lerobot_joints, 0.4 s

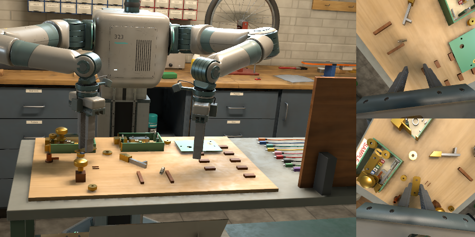R joints 91 42 -94 109 -92 86 -54, 580 -204 948, 1 0 -100, 86 51 1, 25. L joints 98 26 -105 86 -81 79 -54, 673 134 961, -1 0 -100, -93 37 1, 52. Torso joints 716. Base. Camera 2021 -291 1481, -93 24 -28, 23 97 7
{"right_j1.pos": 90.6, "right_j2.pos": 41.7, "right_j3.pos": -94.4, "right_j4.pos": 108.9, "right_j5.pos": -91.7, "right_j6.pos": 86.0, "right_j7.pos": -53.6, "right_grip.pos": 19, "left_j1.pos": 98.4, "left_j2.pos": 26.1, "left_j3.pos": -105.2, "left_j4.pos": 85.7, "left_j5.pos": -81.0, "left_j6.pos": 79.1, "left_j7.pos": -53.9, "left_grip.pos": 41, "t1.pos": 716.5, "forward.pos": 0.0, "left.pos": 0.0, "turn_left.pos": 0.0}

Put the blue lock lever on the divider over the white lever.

{"right_j1.pos": 92.6, "right_j2.pos": 32.1, "right_j3.pos": -93.7, "right_j4.pos": 121.5, "right_j5.pos": -89.6, "right_j6.pos": 86.8, "right_j7.pos": -14.8, "right_grip.pos": 12, "left_j1.pos": 97.6, "left_j2.pos": 25.5, "left_j3.pos": -105.9, "left_j4.pos": 81.7, "left_j5.pos": -81.2, "left_j6.pos": 78.5, "left_j7.pos": -58.6, "left_grip.pos": 41, "t1.pos": 713.1, "forward.pos": 0.1, "left.pos": -0.1, "turn_left.pos": 0.0}
